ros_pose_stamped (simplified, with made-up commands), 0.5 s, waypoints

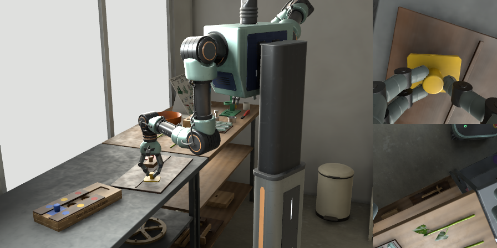R 366 -367 293, 0 0 -100, 0 100 0, 126, tips 0 -75 146, 12 74 147, -12 74 147. L 391 218 62, 0 0 -100, 75 67 0, 13, tips 0 16 145, 12 -15 147, -12 -14 147. Base. Camera -988 1263 770, 71 -65 -27, -68 -74 -2
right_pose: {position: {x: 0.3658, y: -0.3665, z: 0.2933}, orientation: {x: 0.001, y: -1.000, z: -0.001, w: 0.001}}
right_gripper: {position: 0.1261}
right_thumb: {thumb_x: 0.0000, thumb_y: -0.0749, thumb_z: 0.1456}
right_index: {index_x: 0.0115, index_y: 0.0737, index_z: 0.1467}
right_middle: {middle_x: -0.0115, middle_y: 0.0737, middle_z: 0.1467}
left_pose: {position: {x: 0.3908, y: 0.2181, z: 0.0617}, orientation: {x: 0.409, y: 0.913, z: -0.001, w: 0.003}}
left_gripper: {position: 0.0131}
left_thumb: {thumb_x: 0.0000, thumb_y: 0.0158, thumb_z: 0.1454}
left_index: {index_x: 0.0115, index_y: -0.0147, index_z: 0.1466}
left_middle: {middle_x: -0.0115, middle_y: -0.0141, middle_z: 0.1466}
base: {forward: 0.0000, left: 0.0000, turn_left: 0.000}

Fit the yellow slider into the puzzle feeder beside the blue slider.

right_pose: {position: {x: 0.3658, y: -0.3661, z: 0.2934}, orientation: {x: 0.001, y: -1.000, z: -0.001, w: 0.001}}
right_index: {index_x: 0.0115, index_y: 0.0736, index_z: 0.1468}
right_middle: {middle_x: -0.0115, middle_y: 0.0736, middle_z: 0.1468}
left_pose: {position: {x: 0.4033, y: 0.2994, z: 0.1168}, orientation: {x: 0.213, y: 0.977, z: -0.006, w: 0.034}}
left_gripper: {position: 0.0000}
left_thumb: {thumb_x: 0.0000, thumb_y: -0.0007, thumb_z: 0.1385}
left_index: {index_x: 0.0115, index_y: -0.0019, index_z: 0.1417}
left_middle: {middle_x: -0.0115, middle_y: -0.0014, middle_z: 0.1418}
